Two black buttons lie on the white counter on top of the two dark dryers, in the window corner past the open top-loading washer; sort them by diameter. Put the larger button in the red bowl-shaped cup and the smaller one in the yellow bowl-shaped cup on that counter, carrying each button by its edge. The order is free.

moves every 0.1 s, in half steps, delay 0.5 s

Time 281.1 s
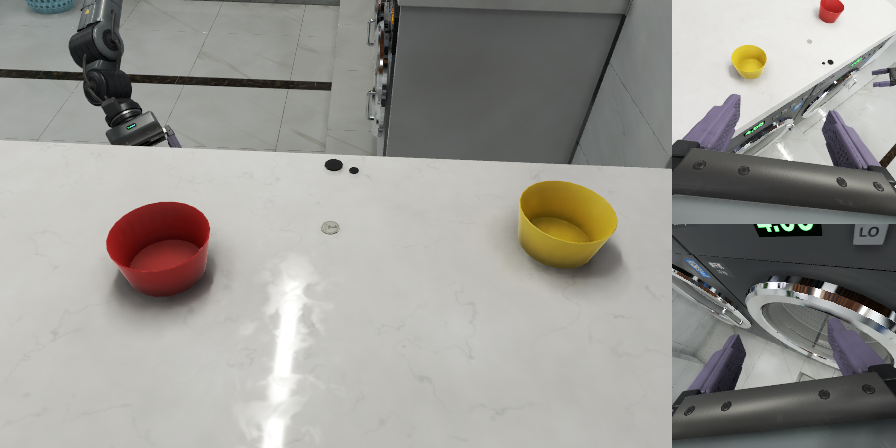C543 R422675460553555436417519447094e392590566 L602560448443562445431501573094e666536555

hold
R509486499501500503500
R521464498503500505460
R533440496505502506460
R544426495508502509460
R550418493507502511500
R553418491507502511500
R554418489508502509460
R553420485508500509460
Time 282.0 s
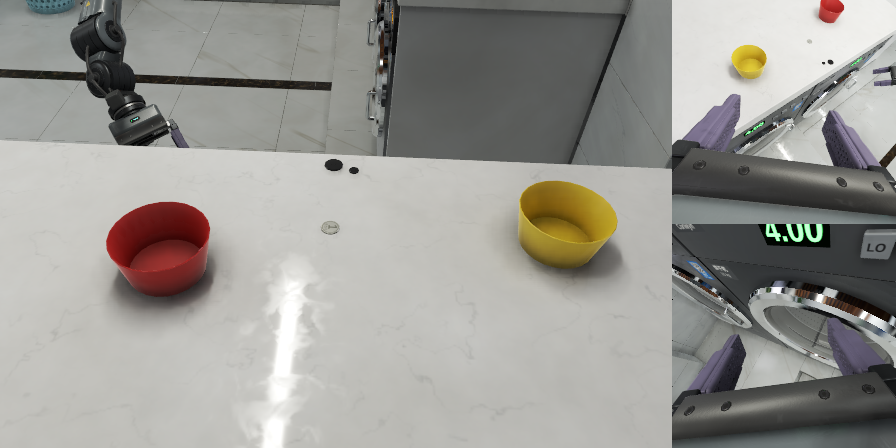C543 R427668460551558437416517448094e389586568 L602560448443562445431501573094e666536555

R556420482507500511471
R557422478507502511500
R558424476507502511500
R559428472508502509500
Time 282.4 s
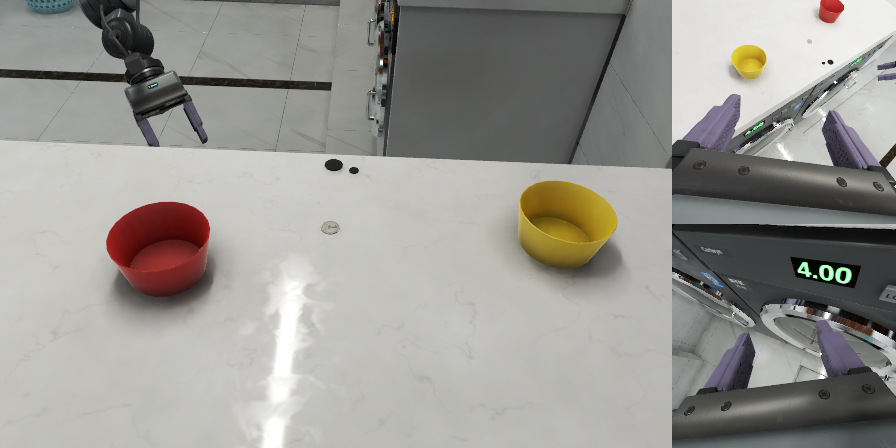C543 R438650458545566439414514451057e384579568 L602560448443562445431501573094e666536555

R559432464508502509500
R562434461507500511500
R562438454507500511500
R564444449507502511500e559488384
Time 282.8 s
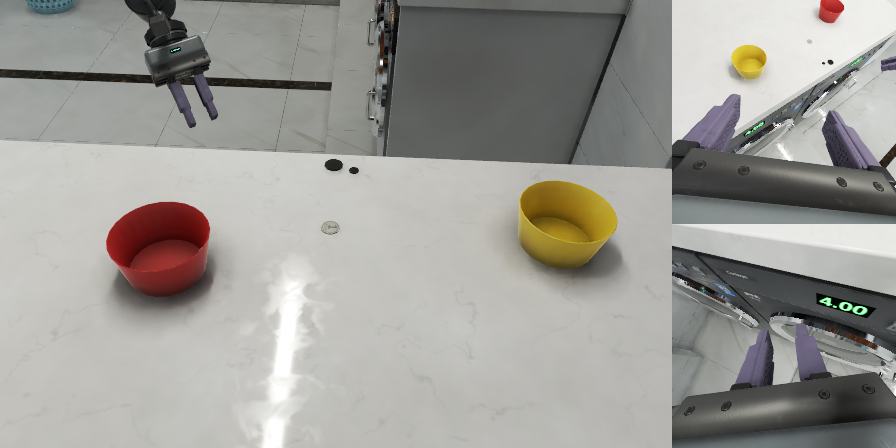C543 R450633453539572443412509453028e385579558 L602560448443562445431501573094e666536555

R563454444507502511500e554460385
R561462439507502511500e551436390
R551472443508502509500e547434410
R541480450506502506500e544448434
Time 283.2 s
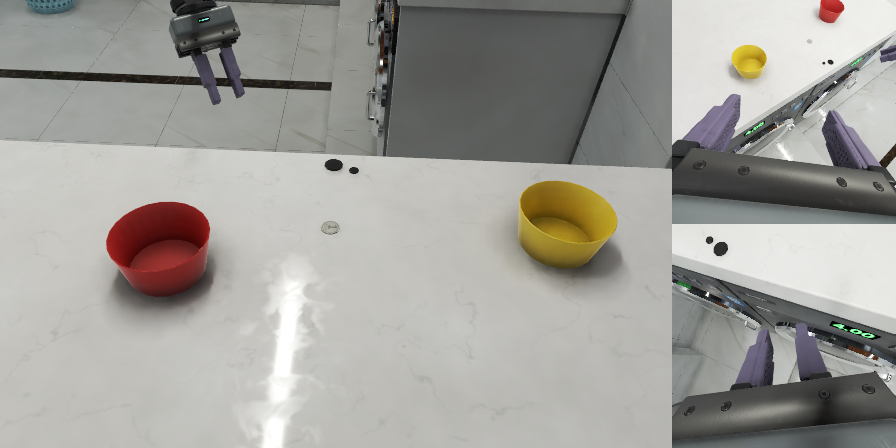C543 R464618445533578446411505454028e395582537 L602560448443562445431502573094e666536555

R525490468503500505500e529468461
hold
R501500498
R500500500
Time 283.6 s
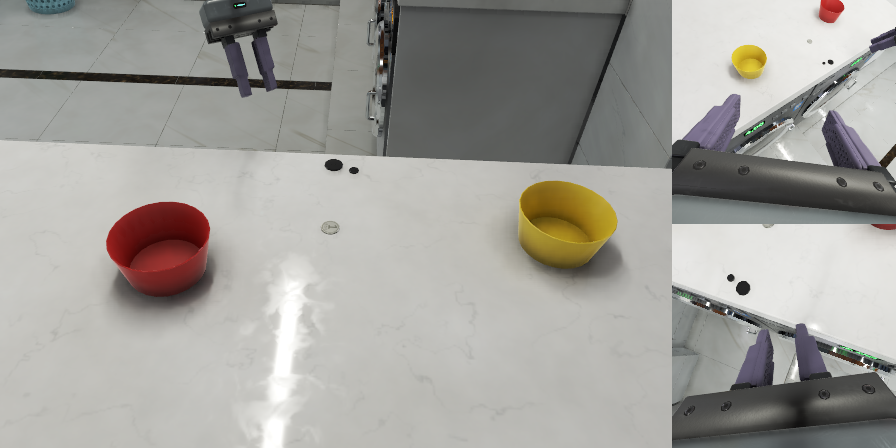C543 R477610432526583450410501456028e406570514 L602560448443562445431502573094e666536555

hold
R514504494e507492492
R536510484e521486479
R560518475e541492469
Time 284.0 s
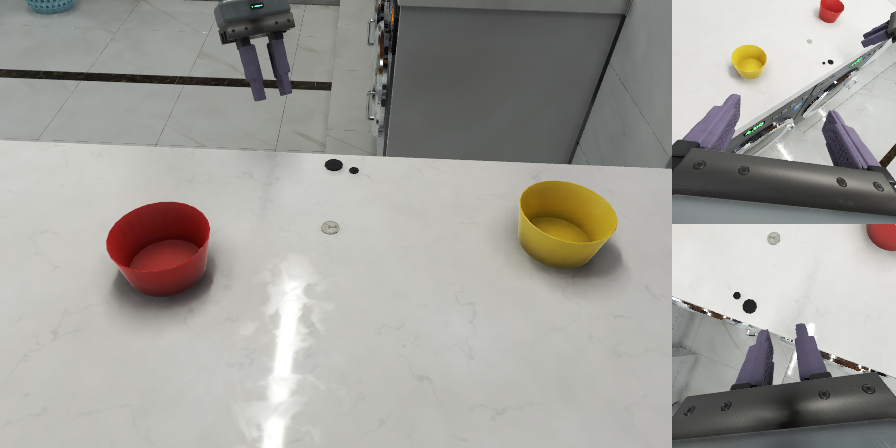C543 R480608428524584451410500456028e410566508 L602560448443562445431501573094e666536555

R574528471
R579536468
R579542468
R567540473
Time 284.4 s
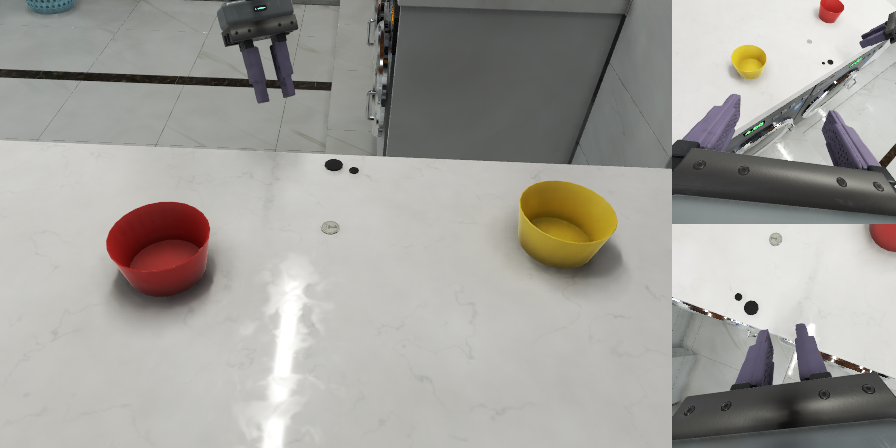C543 R484609426524584451410500456028e412565506 L602560448443562445431501573094e666536555

R550532480
R529520488
R512510495
hold
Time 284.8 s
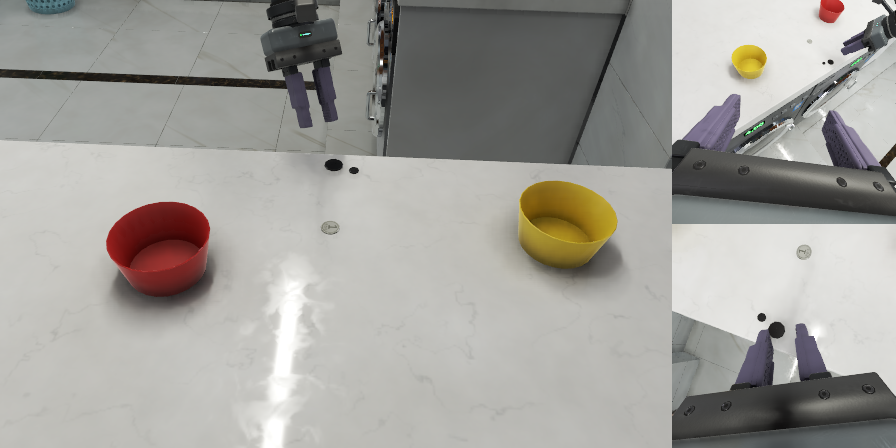C543 R501617419524584452410500455028e427566499 L602560448443562445431502573094e666536555

hold
R500502500
R506512494
R512524487
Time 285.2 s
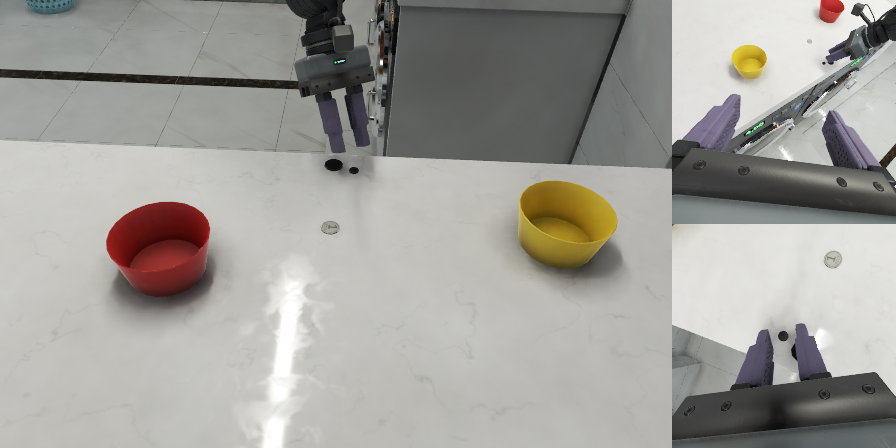C543 R508622416524584451410500456028e434568497 L602560448443562445431502573094e666536555

R512530487
R507528492
R501520496
R501512498500500500472
R499508497
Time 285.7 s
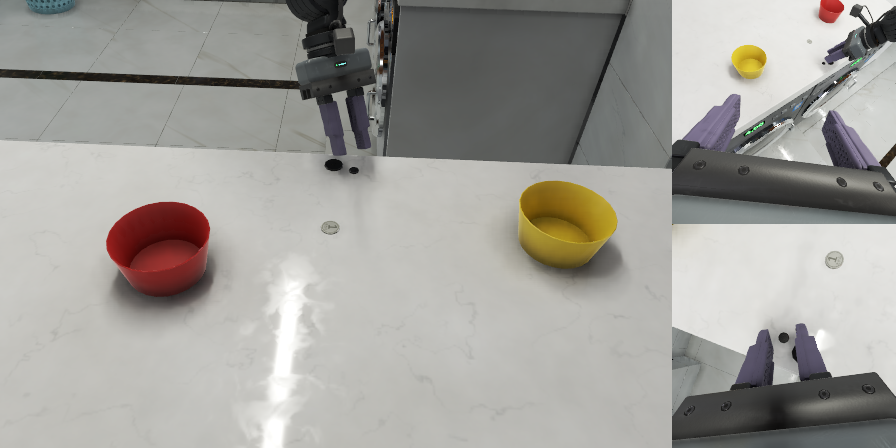C543 R509624415524584451410500456028e435568496 L602560448443562445431501573094e666536555

R500506500
hold
hold
hold
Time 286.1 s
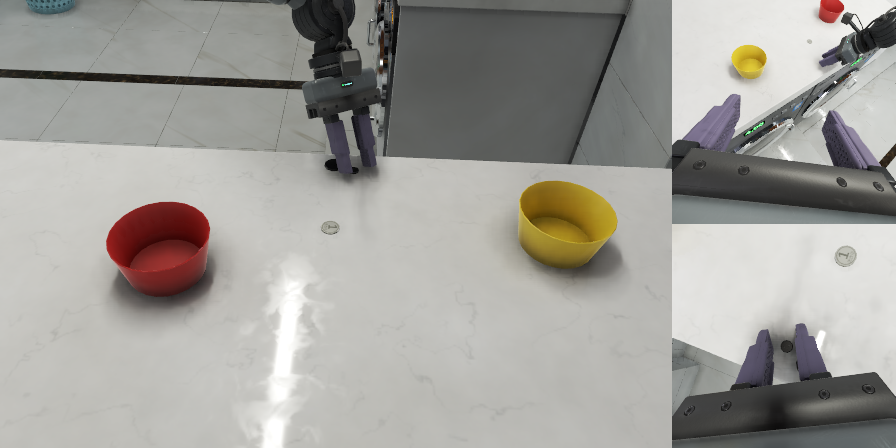C543 R510629413524584451410500455028e437570496 L602560448443562445431501573094e666536555

hold
hold
hold
R498490499
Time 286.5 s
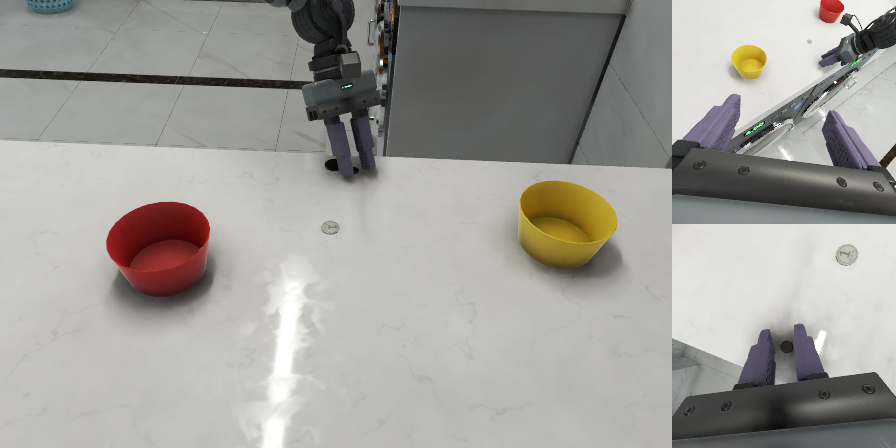C543 R510629413524584451411500455014e437570496 L602560448443562445431501573094e666536555

R498470499
R499438497
R498418499
R500422500
R500438500
R502464501
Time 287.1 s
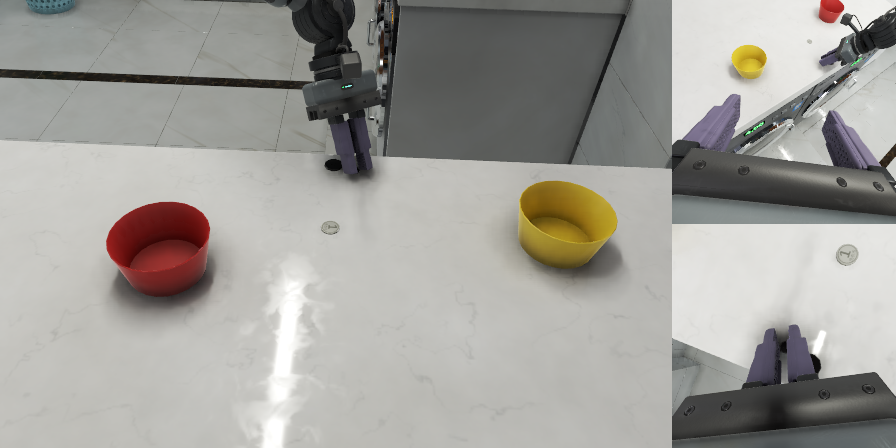C543 R510628413524584452410500456013e437569496 L602560448443562445431501573094e666536555

R500488500
hold
hold
B500500501
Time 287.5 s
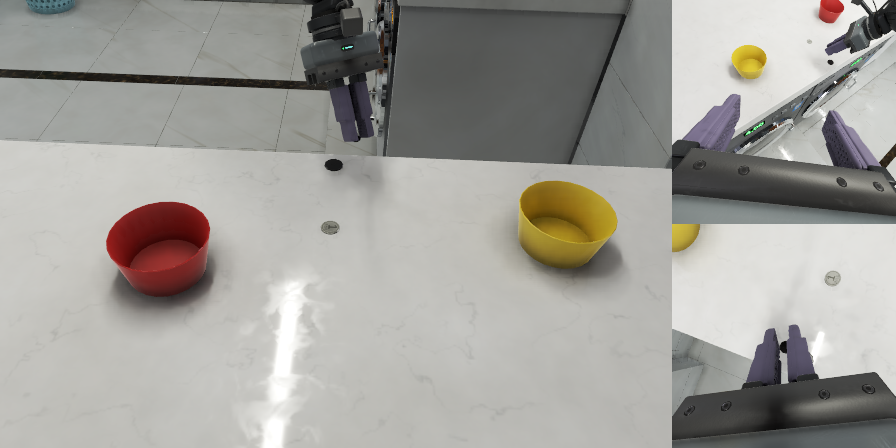C543 R510612413524584451410500456013e437562493 L602560448443562445431501573094e666536555

B504499509
B510498524
B516498541
B520498555
B524497563
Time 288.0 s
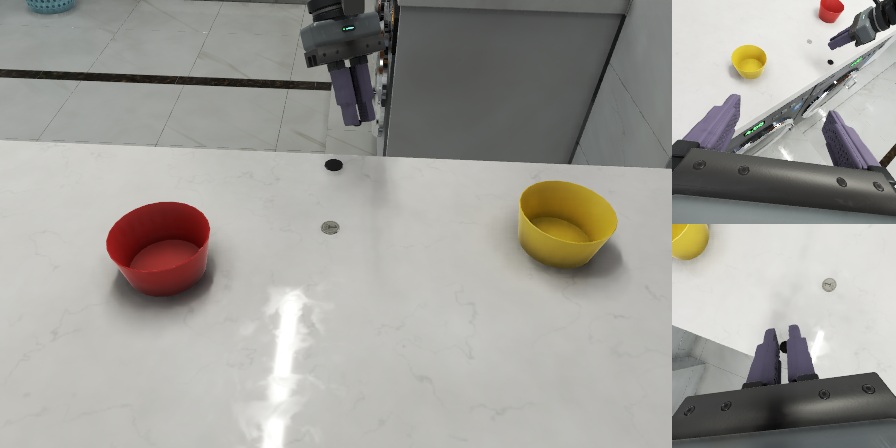C543 R510609413524584451410500456013e437561493 L602560448443562445431501573094e666536555

B525497566
B524497563
B521497556
B517498544
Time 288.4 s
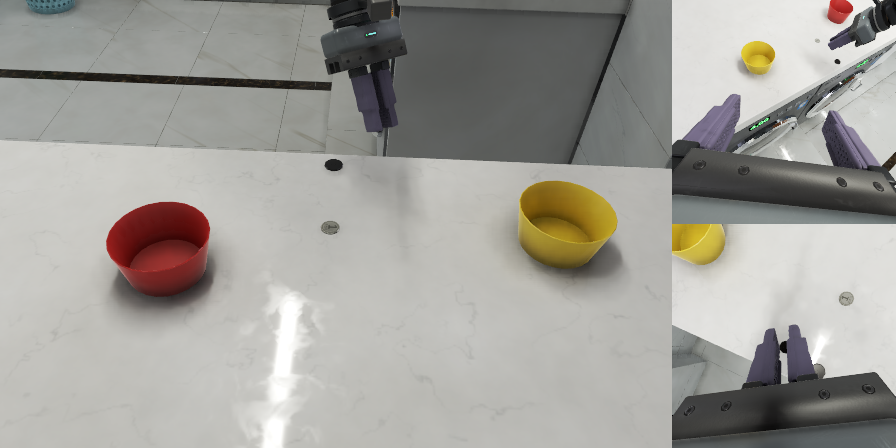C543 R524609408528584454415500448013e446561478 L612560451449562440425501566094e667536566

B511499528
B504499511
hold
hold
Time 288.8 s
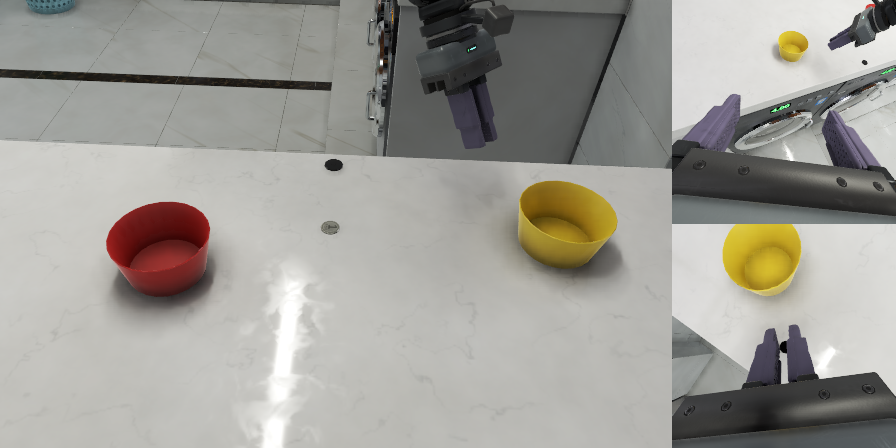C543 R557609401537584460427500432013e466561455 L634560461461561431414502550094e665536583

hold
hold
hold
R506494481501508503500
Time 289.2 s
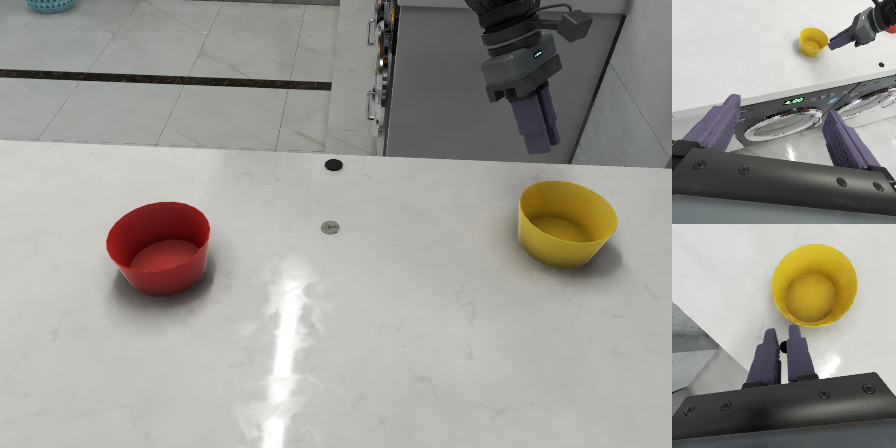C543 R569609400539584463432500427013e472561450 L642560465466562429410502544094e664536588

R512492460505516504500
R518498441509522505500
R519508431508524507500
R520512437505518506500
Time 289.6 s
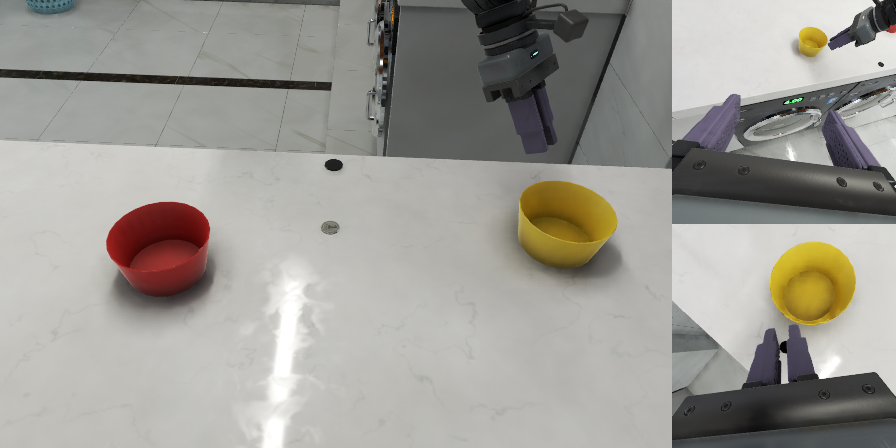C543 R568609400539584463432500427013e471561450 L642560465466562429410501544094e664536588

R515512450501510503500
R506508473
R501502490
hold
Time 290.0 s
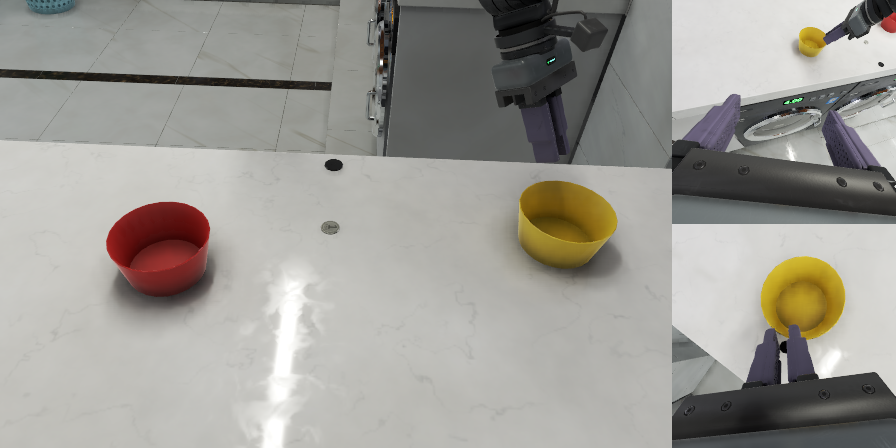C543 R571609390532587463423501436013e486553451 L642560465466562429410501544094e664536588

hold
R504526489
R507554479
R509566484
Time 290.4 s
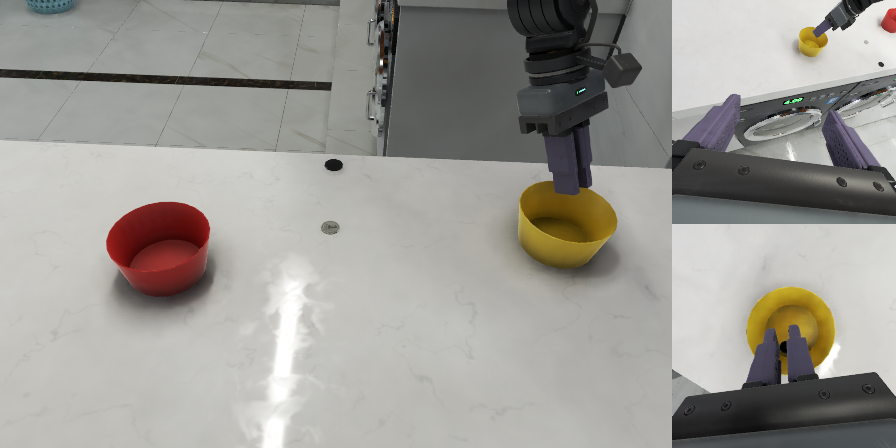C543 R573611382528588462419500442013e496550453 L642560465466562429410502544094e664536588

R506564487
R503550490
R503532497500500500510
R503516499500500500509e510506507
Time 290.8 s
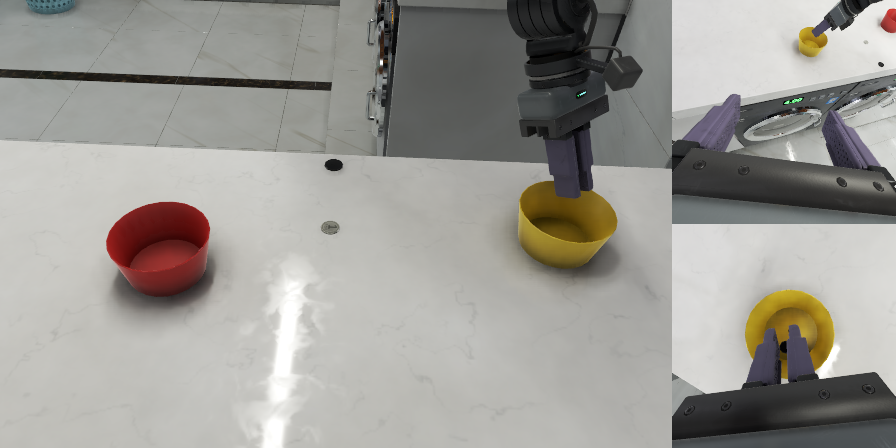C543 R573615380528588462419500442013e500550455 L642560465466562429410501544094e664536588

R498508499e490510497
hold
hold
hold
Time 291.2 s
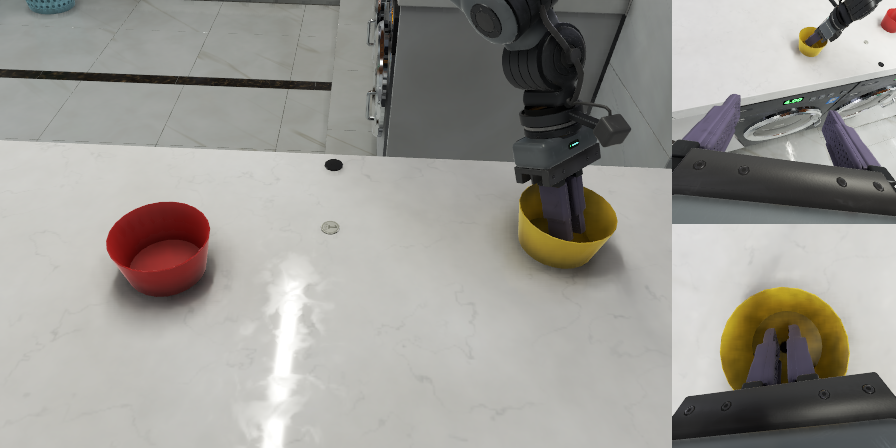C543 R575627377528588462419501441013e510552461 L642560465466562429410501544094e664536588

R500500500
hold
hold
R497470501e466504481
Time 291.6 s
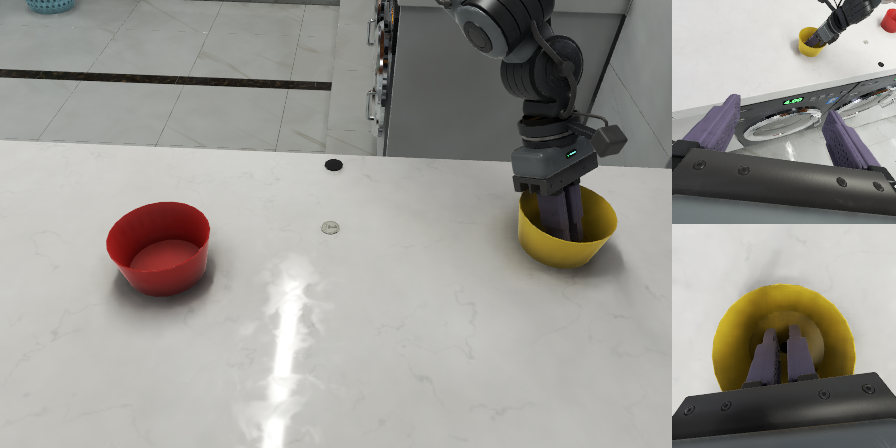C543 R575628377528588462419501441023e509553461 L642560465466562429410501544094e664536588

R492442504500500500518e439506466
R474430511500502500500e420506461
R462434522500502500500
R444446531500504500500
R426464542500506500500
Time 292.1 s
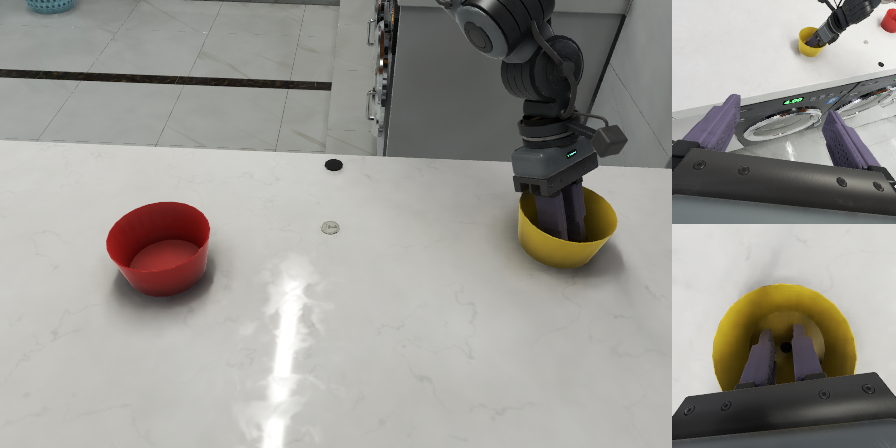C543 R575626378528588463419501441022e506553459 L642560466466562429410501544094e664536588

R409484549500506500500
R404498552500506500500e389528493
R406510553500506500500e388510497
R406516553500506500500e387490501
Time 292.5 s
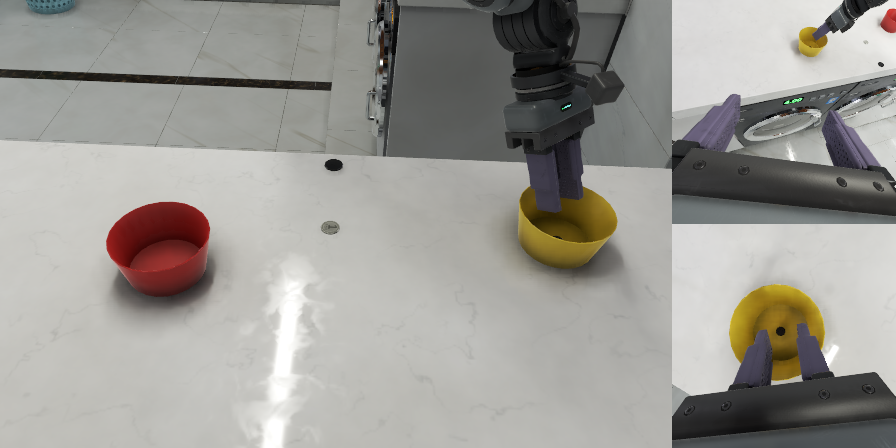C543 R567612382527588461418500443040e487556452 L642560465466562429410501544094e664536588

R406522553502506501500e388478505
R408524553503506499500e394470511
R408528553503506499500e400476519
R408530553502504501500e403492529
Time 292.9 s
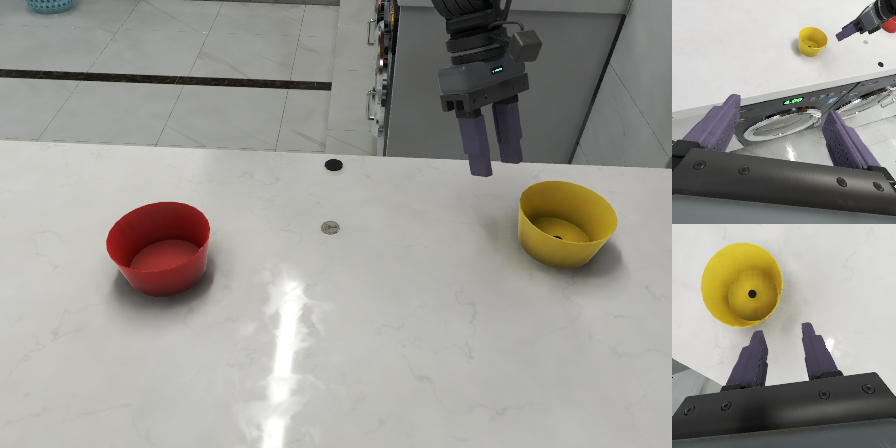C543 R547610393525587458415499447040e463561450 L642560465466562429410501544094e664536588

R409530551502504501500
R411530550500506500500
R421526545500506500500
R437522535
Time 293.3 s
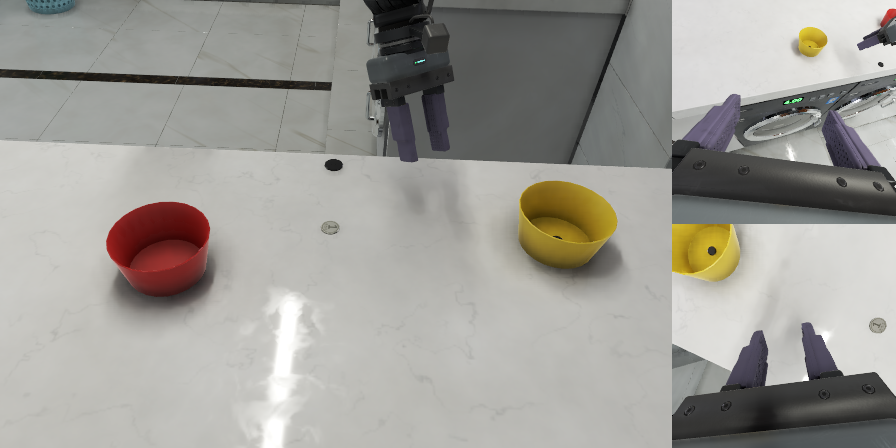C543 R526615405524587457413500451040e439556452 L642560465466562429410501544094e664536588

R458514521
R482506509
hold
hold
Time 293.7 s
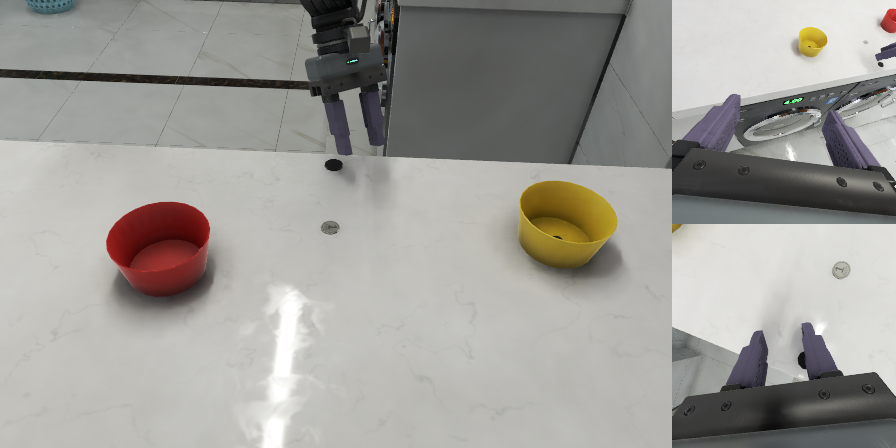C543 R507621416522587456411500455040e420557461 L642560465466562429410501544094e664536588

hold
R504512493
R508524488
R508526488
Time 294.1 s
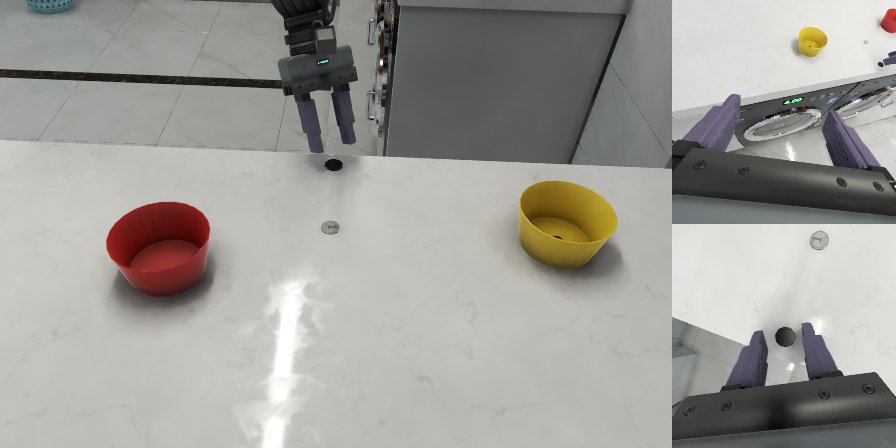C543 R501623419522587457411500455040e414557465 L642560465466562429410501544094e664536588

R503522490
R501516496
R500512500500500500460
R500508500
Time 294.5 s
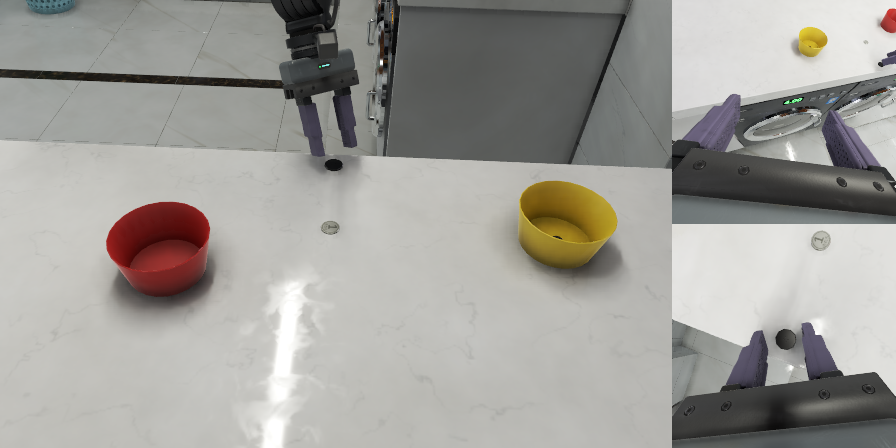C543 R502626417522587457411500455040e415558465 L642560465466562429410501544094e664536588

R500504500
R500504500
hold
hold
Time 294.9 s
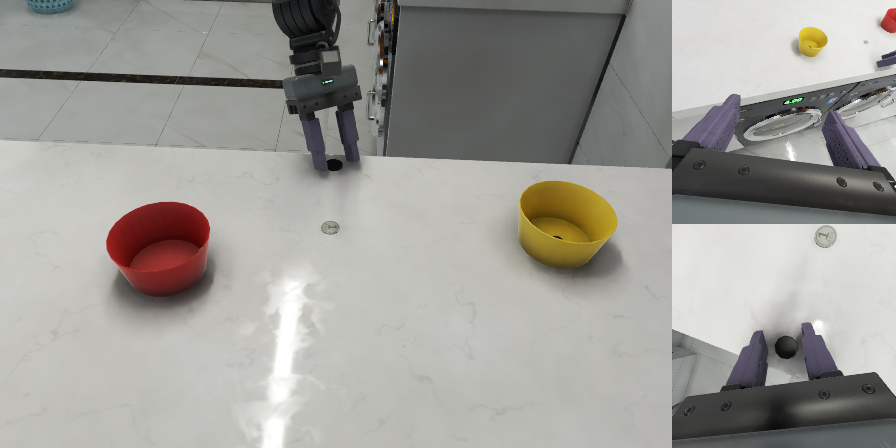C543 R503629416522587457411500455040e416560465 L642560465466562429410501544094e664536588

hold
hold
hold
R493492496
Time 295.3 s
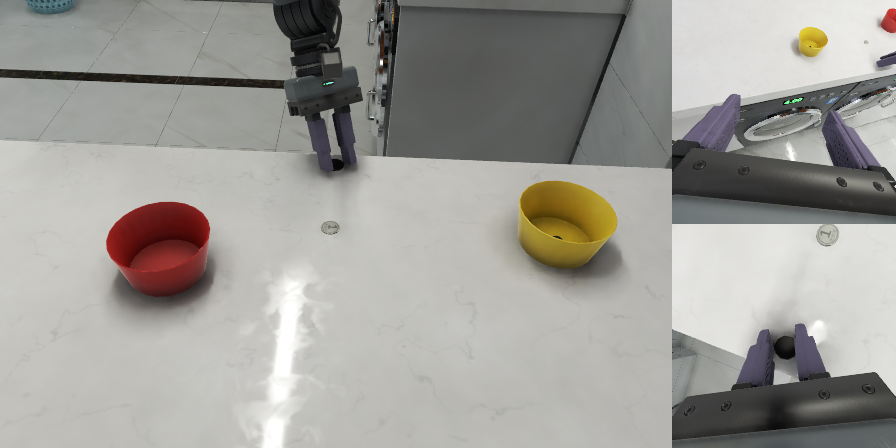C543 R503630416522587457411500455026e416560465 L642560465466562429410502544094e664536588

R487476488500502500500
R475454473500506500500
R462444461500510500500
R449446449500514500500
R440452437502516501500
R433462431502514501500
